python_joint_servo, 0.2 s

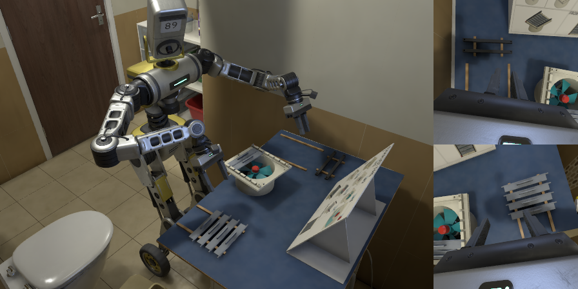R joints 82 57 -84 122 -122 80 69, 471 -216 984, 50 -2 -87, -5 -100 0, 72. L joints 60 38 -43 95 -128 90 25, 578 220 1013, 49 -10 -86, -20 -98 0, 22. Torso joints 427. Base. Camera 1047 -948 1810, -51 64 -58, 79 61 -1
right.servo_j([1.426, 1.000, -1.462, 2.131, -2.129, 1.404, 1.210])
right.gripper.move(0.072)
left.servo_j([1.039, 0.672, -0.745, 1.650, -2.231, 1.565, 0.444])
left.gripper.move(0.022)
torso.move(0.427)
base.move(0.000, 0.000, 0.000)

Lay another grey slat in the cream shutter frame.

right.servo_j([1.377, 1.122, -1.494, 2.100, -2.150, 1.261, 1.086])
left.servo_j([1.040, 0.671, -0.745, 1.650, -2.231, 1.566, 0.444])
